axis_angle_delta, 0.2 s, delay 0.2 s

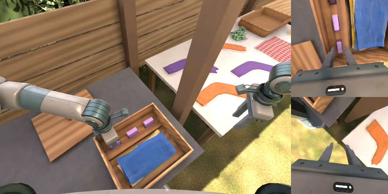R 395 -382 208, 0 0 -100, 95 -30 0, 50. L 350 150 100, 0 0 -100, -82 -57 0, 37. Base. Head 0 54. Camera 127 -1 754, 58 0 -81, 0 -100 0

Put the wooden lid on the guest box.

right position: 0.0 0.0 0.0
left position: 2.1 2.8 5.6; rotation: 0.08 0.07 0.99 0.6; gripper: 4.3
base: 0.0 0.0 0.0
head: -0.1 0.0
